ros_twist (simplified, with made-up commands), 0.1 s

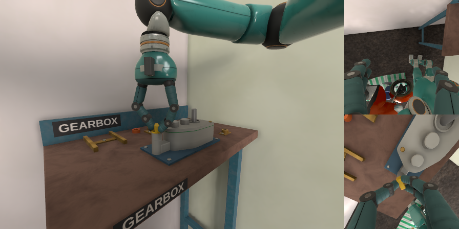R 435 -193 75, 0 -1 -100, -71 -70 1, 5, tips 0 -13 144, 12 6 145, -12 13 147. L 366 328 344, 0 0 -100, 0 -100 0, 126, tips 0 75 145, 12 -74 147, -12 -74 147. Base. Head -34 10. Camera 170 -53 147, 81 -56 -17, -57 -82 0

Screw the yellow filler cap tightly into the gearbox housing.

right_twist: {linear: {x: 0.000, y: 0.000, z: 0.000}, angular: {x: 0.00, y: 0.01, z: -0.15}}
right_gripper: {position: 0.000}
right_thumb: {thumb_x: 0.000, thumb_y: 0.000, thumb_z: 0.000}
right_index: {index_x: 0.000, index_y: 0.000, index_z: 0.000}
right_middle: {middle_x: 0.000, middle_y: 0.000, middle_z: 0.000}
left_twist: {linear: {x: 0.000, y: 0.000, z: 0.000}, angular: {x: 0.00, y: 0.00, z: 0.00}}
left_gripper: {position: 0.126}
left_thumb: {thumb_x: 0.000, thumb_y: 0.000, thumb_z: 0.000}
left_index: {index_x: 0.000, index_y: 0.000, index_z: 0.000}
left_middle: {middle_x: 0.000, middle_y: 0.000, middle_z: 0.000}
cmd_vel: {linear: {x: 0.000, y: 0.000}, angular: {z: 0.00}}
head: {pan: 0.00, tilt: 0.00}
